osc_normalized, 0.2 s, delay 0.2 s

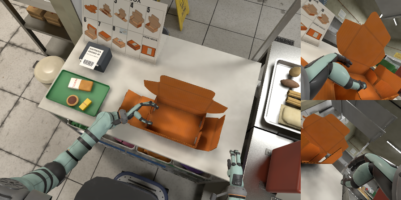R 398 -329 88, 76 17 -63, 61 12 78, 34, tips 13 16 105, 18 63 105, 3 63 105. L 458 22 73, -1 -99 -14, -100 2 -8, 63, tips 20 -3 105, 18 -78 106, 6 -78 105. Base. Camera 182 -89 978, 35 15 -93, 36 -93 -2

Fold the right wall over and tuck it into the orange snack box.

[0.026, 0.124, -0.025, 0.004, -0.007, 0.099, -0.62, 0.000, 0.000, 0.000, 0.000, 0.000, 0.000, 0.000, 0.000, 0.000, 0.002, 0.000, -0.001, 0.000, 0.000, 0.000, -0.59, 0.000, 0.000, 0.000, 0.000, 0.000, 0.000, 0.000, 0.000, 0.000, 0.000, 0.000, 0.000]
